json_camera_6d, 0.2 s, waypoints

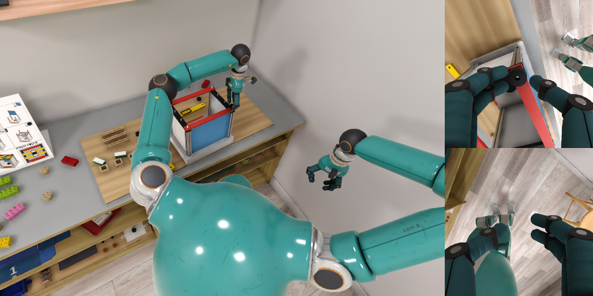R 339 119 871, -8 58 81, 92 35 -16, 31, tips 0 -25 145, 12 23 147, -12 23 147. L 46 -190 1068, -8 60 79, 17 79 -58, 27, tips 0 23 145, 12 -22 147, -12 -21 146. Base. Camera 1001, 8 -60 -79
{"right": {"position": [0.339, 0.119, 0.871], "rotation": [0.379, -0.733, 0.564, 0.922, 0.353, -0.160], "gripper": 0.031, "thumb": [0.000, -0.025, 0.145], "index": [0.012, 0.023, 0.147], "middle": [-0.012, 0.023, 0.147]}, "left": {"position": [0.046, -0.190, 1.068], "rotation": [0.982, -0.089, 0.164, 0.169, 0.793, -0.585], "gripper": 0.027, "thumb": [0.000, 0.023, 0.145], "index": [0.012, -0.022, 0.147], "middle": [-0.012, -0.021, 0.146]}, "base": [0.000, 0.000, 0.000]}

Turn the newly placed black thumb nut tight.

{"right": {"position": [0.339, 0.119, 0.871], "rotation": [0.379, -0.734, 0.564, 0.922, 0.353, -0.160], "gripper": 0.030, "thumb": [0.000, -0.024, 0.145], "index": [0.012, 0.023, 0.146], "middle": [-0.012, 0.023, 0.146]}, "left": {"position": [0.046, -0.190, 1.067], "rotation": [0.772, -0.467, 0.431, 0.631, 0.647, -0.428], "gripper": 0.030, "thumb": [0.000, 0.024, 0.145], "index": [0.012, -0.024, 0.147], "middle": [-0.012, -0.022, 0.146]}, "base": [0.000, 0.000, 0.000]}
